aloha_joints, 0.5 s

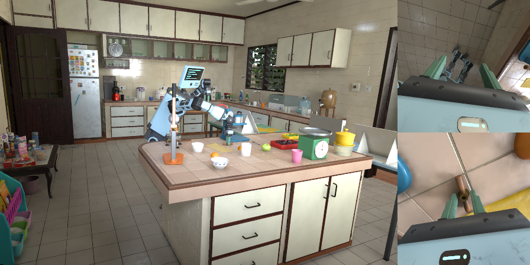R joints -40 137 39 72 118 -62 -4, 592 -420 24, 0 -1 -100, 33 -94 1, 32. L joints 153 54 -82 123 -52 107 -74, 339 232 321, 0 0 -100, 51 -86 0, 79. Torso joints 384. Base. Camera 553 -2698 603, -9 97 -21, 99 10 3
[2.670, 0.948, -1.436, 2.145, -0.914, 1.873, -1.286, 0.72, -0.706, 2.392, 0.674, 1.260, 2.067, -1.080, -0.078, 0.29, 0.384, 0.000, 0.000, 0.000]

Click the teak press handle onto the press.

[2.670, 0.948, -1.436, 2.145, -0.914, 1.873, -1.286, 0.72, -0.719, 2.394, 0.675, 1.255, 2.066, -1.070, -0.078, 0.00, 0.384, 0.000, 0.000, 0.000]
